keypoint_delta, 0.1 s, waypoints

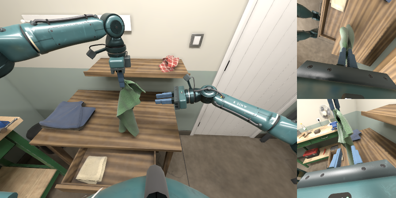R 46 331 394, -96 24 15, 16 1 99, 30. L -113 254 406, 0 100 0, -12 0 99, 7. Base. Head 3 40. Camera 1435, 0 64 76, 100 0 0

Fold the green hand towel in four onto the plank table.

R484505499500504503502504503 L500499500500501495499501504 B500500500
